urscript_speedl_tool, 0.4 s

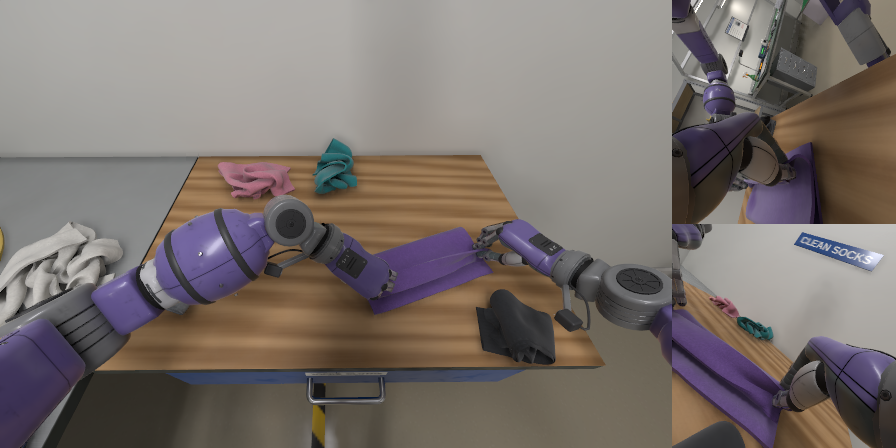R 301 458 318, -25 86 45, -42 -52 74, 0, tips 16 37 126, 17 53 126, 4 49 125, -12 47 122. L 76 460 238, 42 85 31, -72 10 69, 0, tips 19 -41 125, 16 -54 126, 4 -45 124, -13 -47 122. Base. Head 0 50. Camera 1302, 0 77 64, 100 0 0

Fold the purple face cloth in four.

speedl(in_tool([-0.008, 0.078, -0.025, 0.08, 0.01, 0.00]), a=5) # right
rq_move(255) # right
set_thumb([0.000, 0.000, 0.000]) # right
set_index([0.000, 0.000, 0.000]) # right
set_middle([0.000, 0.000, 0.000]) # right
set_ring([0.000, 0.000, 0.000]) # right
speedl(in_tool([-0.055, 0.042, -0.044, 0.00, 0.00, 0.00]), a=5) # left
rq_move(255) # left
set_thumb([0.000, 0.000, 0.000]) # left
set_index([0.000, 0.000, 0.000]) # left
set_middle([0.000, 0.000, 0.000]) # left
set_ring([0.000, 0.000, 0.000]) # left
set_base([0.000, 0.000, 0.000])
set_head([0.00, 0.00])
